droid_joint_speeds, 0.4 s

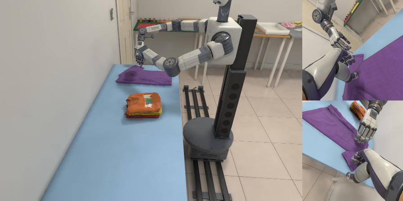R joints 78 44 -86 59 121 -69 -81, 639 -275 77, 6 0 -100, 7 100 0, 36, tips 15 21 124, 21 72 125, 4 72 125, -13 73 122, -28 75 110. L joints 66 12 -73 71 84 -46 -43, 617 -109 81, 23 -18 -96, -6 98 -20, 32, tips 14 -23 124, 21 -71 125, 4 -70 125, -12 -71 122, -28 -73 109. Torso joints 653. Base. Camera 428 1546 816, 5 -83 -55, -100 -7 1

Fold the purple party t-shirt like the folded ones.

[-0.02, -0.14, 0.02, -0.22, 0.00, -0.02, -0.05, 0.62, 0.000, 0.000, 0.000, 0.000, 0.000, 0.000, 0.000, 0.000, 0.000, 0.000, 0.000, 0.000, 0.000, 0.000, 0.000, 0.02, 0.10, -0.10, 0.46, -0.21, -0.15, 0.47, 0.66, 0.000, 0.000, 0.000, 0.000, 0.000, 0.000, 0.000, 0.000, 0.000, 0.000, 0.000, 0.000, 0.000, 0.000, 0.000, 0.000, 0.000, 0.000, 0.000]
